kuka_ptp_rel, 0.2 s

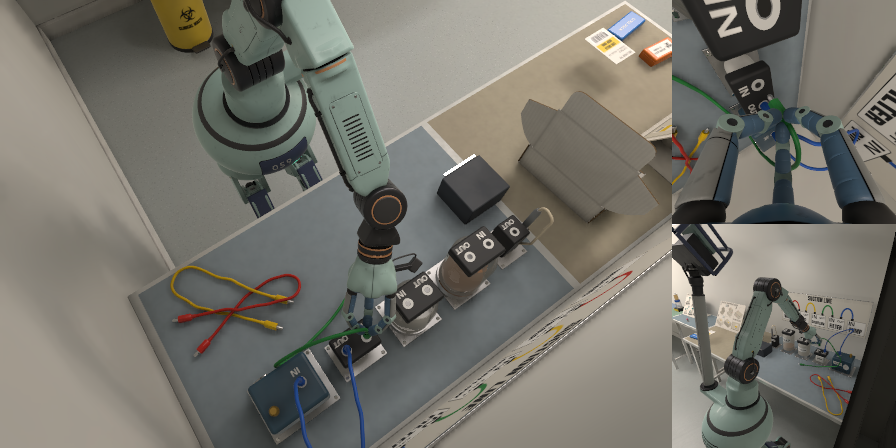R joints 1 20 111 103 -25 -73, 561 -112 166, 51 -42 -75, 58 -48 66, 6, tips 0 -12 145, 9 3 146, -11 4 146. Torso joints 243. Base. Camera 670 -241 991, -35 22 -91, 56 83 -2

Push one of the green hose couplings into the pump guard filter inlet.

PTP_REL {A1 0.13, A2 0.22, A3 1.19, A4 -4.41, A5 1.51, A6 -0.39}
GRIP(0.0)
